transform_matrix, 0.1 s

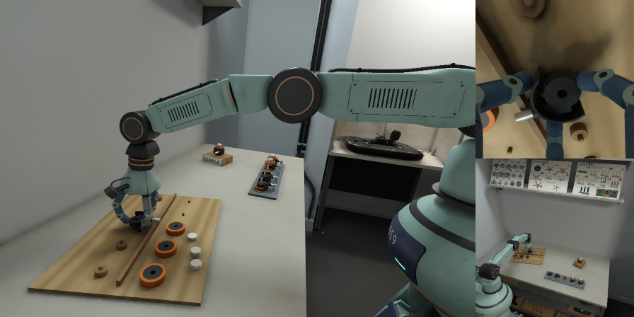R 709 59 36, 6 0 -100, 82 -57 5, 47, tips 0 -32 146, 28 16 145, -27 16 146. Base. Camera 341 527 391, 23 -93 -29, -96 -26 9
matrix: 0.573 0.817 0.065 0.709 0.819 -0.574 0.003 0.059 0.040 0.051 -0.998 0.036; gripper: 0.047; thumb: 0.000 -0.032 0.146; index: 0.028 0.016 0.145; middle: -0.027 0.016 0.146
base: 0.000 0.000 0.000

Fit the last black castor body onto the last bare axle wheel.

gripper: 0.032; thumb: 0.000 -0.028 0.146; index: 0.024 0.014 0.145; middle: -0.023 0.013 0.145
